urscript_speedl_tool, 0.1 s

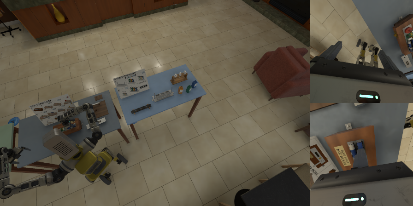R -951 1521 548, 0 100 0, 41 0 -91, 0. L -1167 1307 192, 0 100 0, 44 0 90, 110. Base. Camera 1642, -1 87 48, 100 1 0

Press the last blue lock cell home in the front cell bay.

speedl(in_tool([-0.001, -0.001, 0.039, 0.00, 0.00, 0.00]), a=5) # right
rq_move(255) # right
speedl(in_tool([0.000, 0.000, 0.000, 0.00, 0.00, 0.00]), a=5) # left
rq_move(0) # left
set_base([0.000, 0.000, 0.00])
